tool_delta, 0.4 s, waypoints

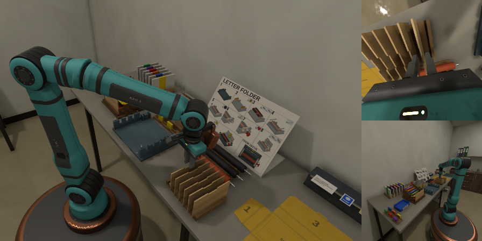R 75 679 650, 0 100 0, -57 0 82, 20. Camera 802, 4 59 80, 100 -6 0

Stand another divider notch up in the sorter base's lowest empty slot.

R500500528500500499500
